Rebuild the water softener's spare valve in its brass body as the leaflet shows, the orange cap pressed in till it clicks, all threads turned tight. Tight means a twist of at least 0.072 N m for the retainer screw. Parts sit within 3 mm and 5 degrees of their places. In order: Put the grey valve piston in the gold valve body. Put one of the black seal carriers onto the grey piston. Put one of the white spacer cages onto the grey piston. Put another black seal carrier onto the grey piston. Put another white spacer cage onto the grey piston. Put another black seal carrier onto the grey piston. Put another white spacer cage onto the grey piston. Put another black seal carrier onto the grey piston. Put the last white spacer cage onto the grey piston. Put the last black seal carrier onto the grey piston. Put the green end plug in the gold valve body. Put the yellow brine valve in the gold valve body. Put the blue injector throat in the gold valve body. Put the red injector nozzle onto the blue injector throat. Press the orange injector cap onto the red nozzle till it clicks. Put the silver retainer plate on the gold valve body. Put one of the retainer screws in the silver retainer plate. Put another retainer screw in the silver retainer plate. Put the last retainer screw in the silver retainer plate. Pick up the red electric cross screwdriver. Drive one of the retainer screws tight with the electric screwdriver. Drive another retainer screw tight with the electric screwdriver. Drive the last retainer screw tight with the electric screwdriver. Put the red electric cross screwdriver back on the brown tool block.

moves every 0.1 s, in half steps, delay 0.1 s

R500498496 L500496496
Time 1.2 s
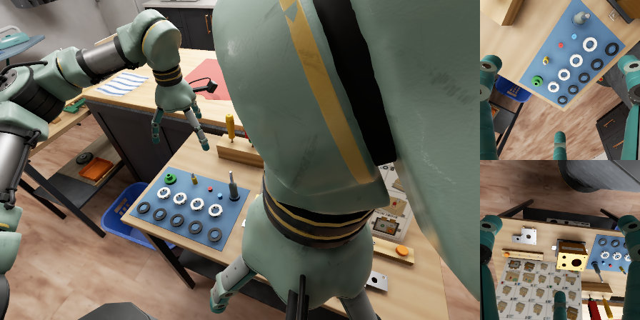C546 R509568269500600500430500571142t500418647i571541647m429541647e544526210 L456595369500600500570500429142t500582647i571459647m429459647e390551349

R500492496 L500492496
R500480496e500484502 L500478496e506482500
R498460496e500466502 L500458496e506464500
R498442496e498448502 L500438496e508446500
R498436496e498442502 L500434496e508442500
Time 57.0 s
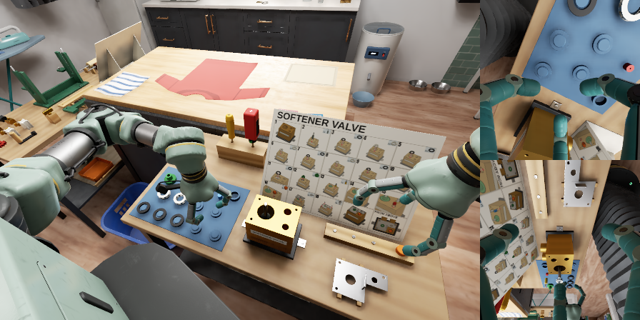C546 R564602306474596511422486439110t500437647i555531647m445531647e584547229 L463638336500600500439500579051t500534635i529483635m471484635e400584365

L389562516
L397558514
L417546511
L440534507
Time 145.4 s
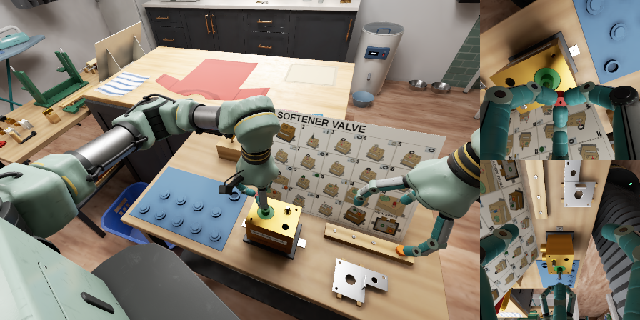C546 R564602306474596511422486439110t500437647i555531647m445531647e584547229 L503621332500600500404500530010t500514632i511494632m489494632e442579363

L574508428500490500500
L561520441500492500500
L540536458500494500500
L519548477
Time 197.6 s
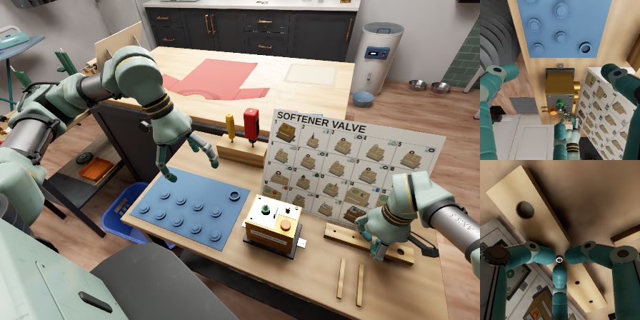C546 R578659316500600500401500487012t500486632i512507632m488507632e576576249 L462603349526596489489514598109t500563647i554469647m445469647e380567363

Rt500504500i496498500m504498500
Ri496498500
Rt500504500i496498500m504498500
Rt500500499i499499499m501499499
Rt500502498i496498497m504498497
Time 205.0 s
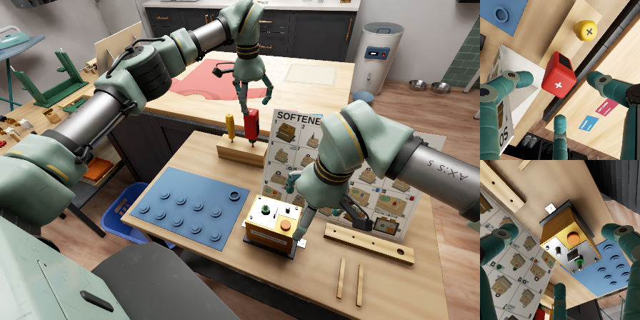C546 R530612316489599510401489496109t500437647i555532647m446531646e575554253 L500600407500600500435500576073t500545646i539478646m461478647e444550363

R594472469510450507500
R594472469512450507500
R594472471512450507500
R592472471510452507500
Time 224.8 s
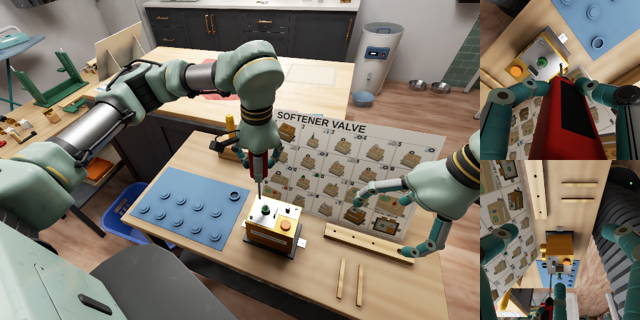C546 R564603306474596511422486439109t500437647i555532647m446531646e584549229 L502602339499600500416500554038t500529646i519488645m474484645e440560365

hold
hold
hold
hold
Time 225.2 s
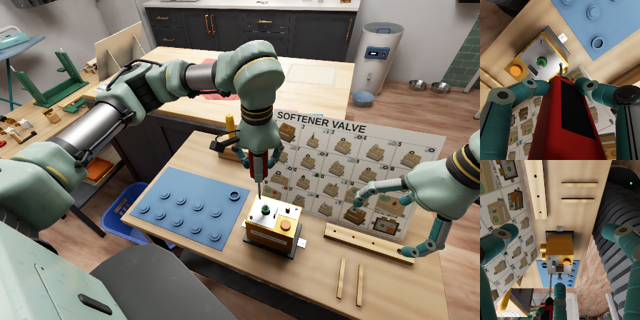C546 R564603306474596511422486439109t500437647i555532647m446531646e584549229 L502602339499600500415499553038t500529646i519488645m475484645e440560365

hold
hold
hold
hold
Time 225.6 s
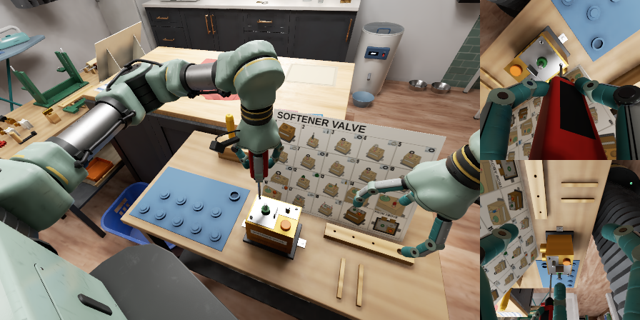C546 R564603306474596511422486439109t500437647i555532647m446531646e584549229 L502602339499600500415499552038t500529646i518487645m474485646e440560365

hold
hold
L498508502502492498500
L498504502502478498500
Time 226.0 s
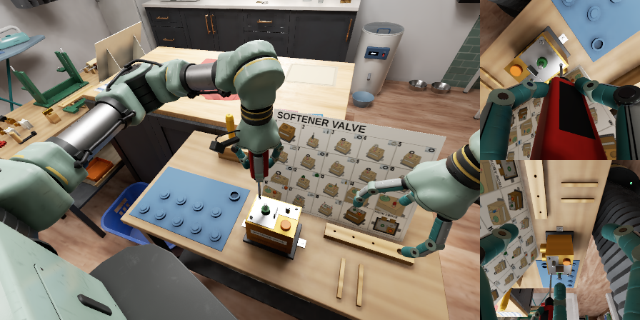C546 R564603306474596511422486439109t500437647i555532647m446531646e584549229 L502602339499600499415499552038t500529646i517487645m473485646e440560365

L500502502502464498500i478518484m530515484
L498496500502462500500
L498482500502472500500
L496466496
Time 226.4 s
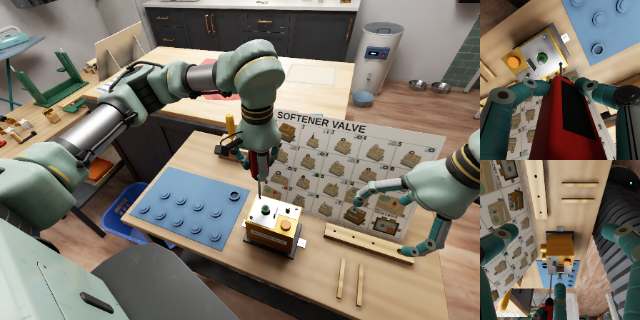C546 R564603306474596511422486439109t500437647i555532647m446531646e584549229 L503602340499600500406499535038t500529646i519489645m475484646e440561365

L493456490500498500500i475516483
L487458479500508500500e504480498
Re498496506 L478472459500518500500e508494498
L473486440502528500500
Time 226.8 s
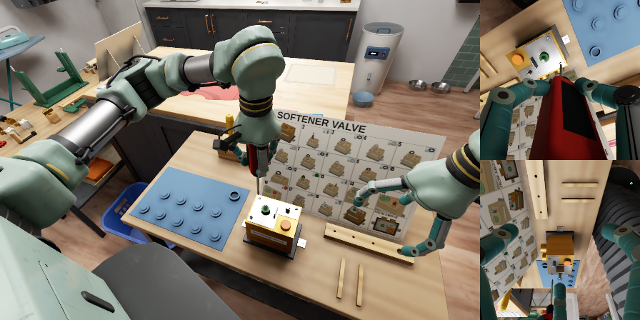C546 R564603306474596511422486439109t500437647i555532647m446531646e584549229 L502596338499600500406499534038t500529646i519489645m475484646e441557365

L468494430500534500500
L468498432500534500500i475515484m528518485
L475506448500526500500
L484510467500516500500
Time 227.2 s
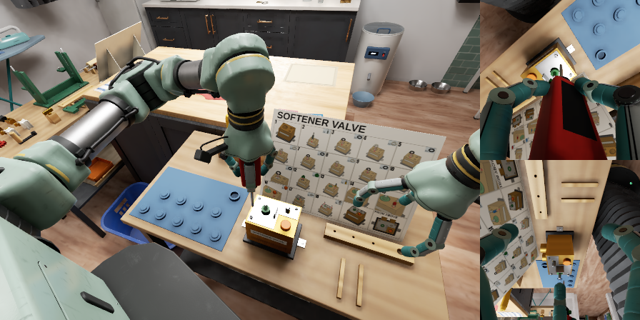C546 R564603306474596511422486439109t500437647i555532647m446531646e584548229 L497596327499600501414499550038t500529646i519489645m474484646e442558365

L491510483
hold
hold
hold
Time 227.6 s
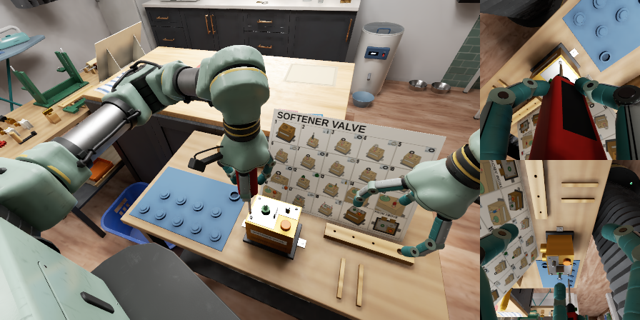C546 R564603306474596511422486439109t500437647i555532647m446531646e584548229 L496598324499600501416499554038t500529646i519489645m474484646e443560364

L496504496
L496512496502500498500
L496518496
L496518498
L498516498i474514483m527518484
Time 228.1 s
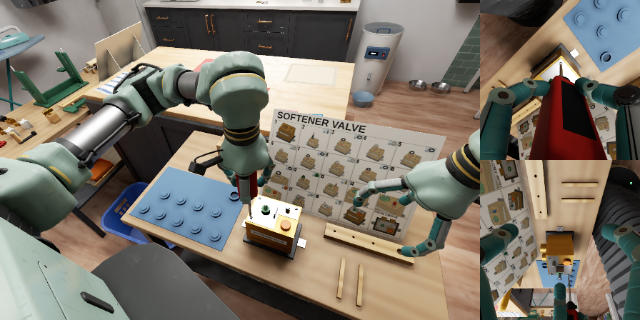C546 R564603306474596511422486439109t500437647i555532647m446531646e584548229 L496600324500600501416499554038t500529646i519489645m474484646e443561364

L498516498
hold
L496516500
hold
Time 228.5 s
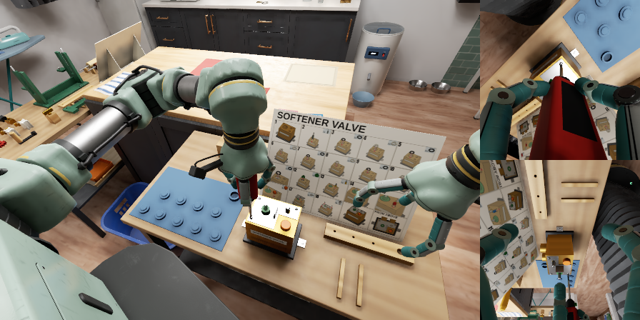C546 R564603306474596511422486439109t500437647i555532647m446531646e584548229 L496601324501600502416500554038t500529646i518488645m474484646e443562364

Li475515484m528517485
hold
L498516500
hold
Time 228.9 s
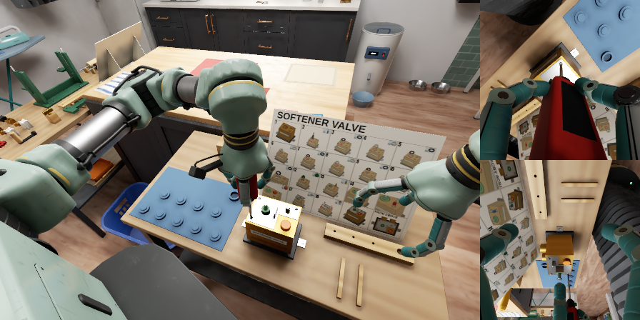C546 R564603306474596511422486439109t500437647i555532647m446531646e584549229 L496601324501600502416500554038t500529646i518488645m474484646e443562364

hold
hold
hold
L496516500
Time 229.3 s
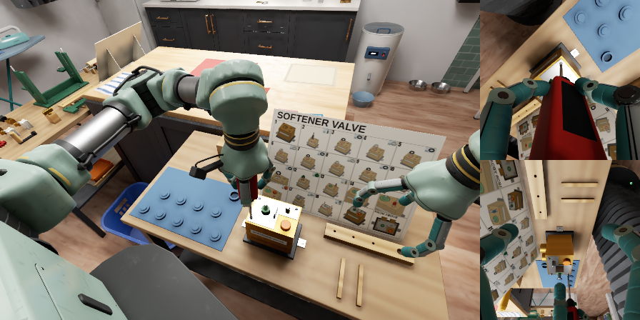C546 R564603306474596511422486439109t500437647i555532647m446531646e584549229 L496601324500600502416499554038t500529646i518489645m474484646e443562364

hold
hold
hold
hold
